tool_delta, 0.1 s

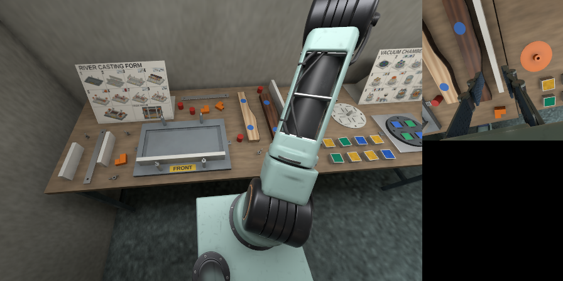R 412 535 585, -1 100 0, 100 1 8, 40. Base. Head -5 58. Camera 1553, 0 85 53, 100 0 0

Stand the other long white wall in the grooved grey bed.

R531501529500500500500
